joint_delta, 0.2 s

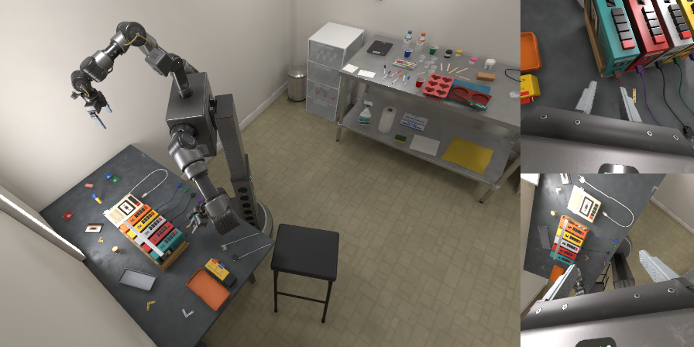R joints 156 -12 -133 85 -26 68 -157, 454 43 657, 0 0 -100, 0 -100 0, 110. L joints -44 54 -55 132 72 -35 29, 153 398 127, 58 20 -79, 35 -94 2, 38. Torso joints 914. Base. Camera -288 1184 1511, 2 -62 -78, -99 8 -10

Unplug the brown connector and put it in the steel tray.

R500500499500500500500500 L499365601509524420393500 B500500500
